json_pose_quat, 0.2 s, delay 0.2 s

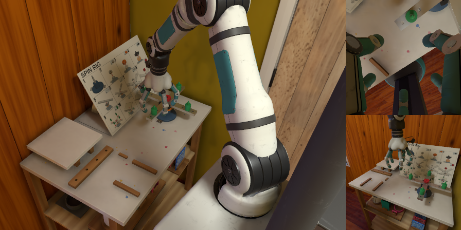R 545 -251 207, 3 -5 -100, -99 -16 -2, 103, tips 0 -60 147, 57 -18 147, 35 48 147, -35 49 147, -57 -18 147. Base. Camera -56 483 952, 44 -62 -65, -78 -62 7
{"arm": {"position": [0.545, -0.251, 0.207], "rotation": [0.008, 0.762, -0.647, 0.025], "gripper": 0.103, "thumb": [0.000, -0.060, 0.147], "index": [0.057, -0.018, 0.147], "middle": [0.035, 0.048, 0.147], "ring": [-0.035, 0.049, 0.147], "little": [-0.057, -0.018, 0.147]}, "base": [0.000, 0.000, 0.000]}

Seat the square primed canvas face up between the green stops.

{"arm": {"position": [0.546, -0.252, 0.206], "gripper": 0.104, "index": [0.057, -0.019, 0.147], "little": [-0.057, -0.019, 0.147]}, "base": [-0.023, 0.020, -0.001]}
